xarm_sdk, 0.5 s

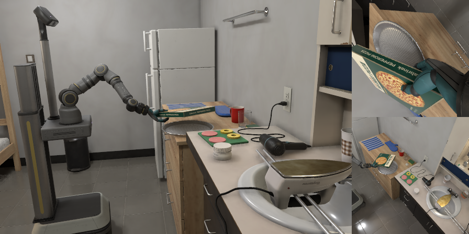R 632 -221 86, 96 -15 23, 20 -16 -97, 26, tips 13 23 104, 18 61 105, 4 62 105. Base. Camera 264 -1919 493, 23 94 -24, 97 -25 -3
arm.set_servo_cartesian([631.6, -221.3, 86.4, -76.8, -7.2, -100.3])
arm.set_gripper_position(277)
arm.move_thumb(12.6, 22.9, 104.5)
arm.move_index(18.1, 61.5, 104.9)
arm.move_middle(3.5, 62.1, 104.8)
base.move(0.0, 0.0, 0.0)

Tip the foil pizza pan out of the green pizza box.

arm.set_servo_cartesian([635.8, -279.8, 92.4, -73.3, -9.9, -125.8])
arm.set_gripper_position(116)
arm.move_thumb(14.7, 50.8, 92.5)
arm.move_index(17.0, 43.0, 99.9)
arm.move_middle(3.9, 51.7, 102.0)
base.move(-0.1, 0.0, 0.0)
